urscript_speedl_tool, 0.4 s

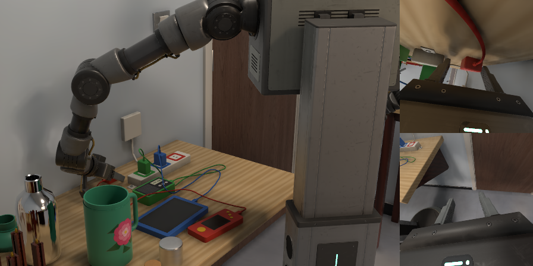R 573 712 1937, -78 58 24, 30 0 95, 56. L -292 788 1633, 38 59 71, -88 0 47, 72. Base. Camera 811, 0 36 93, 100 0 0

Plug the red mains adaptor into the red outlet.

speedl(in_tool([0.000, 0.000, 0.000, 0.00, 0.00, 0.00]), a=5) # right
rq_move(125) # right
speedl(in_tool([0.004, 0.000, 0.003, 0.00, 0.00, 0.00]), a=5) # left
rq_move(181) # left
set_base([0.000, 0.000, 0.000])
